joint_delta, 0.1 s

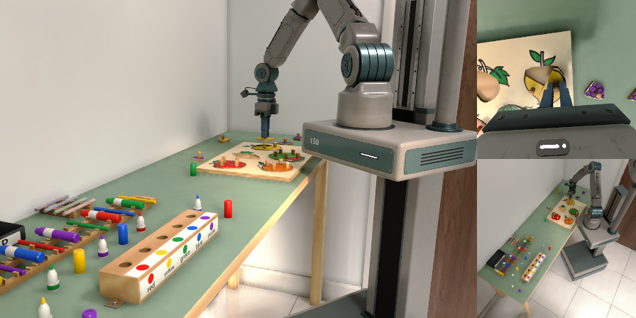R joints 110 47 24 107 -32 33 -12, 43 -496 58, 0 0 -100, -81 -59 0, 11. Torso joints 534. Base. Camera 982 878 369, -50 -83 -24, -86 51 1

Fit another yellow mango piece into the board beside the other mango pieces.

R494510491498495489504489 B500500500
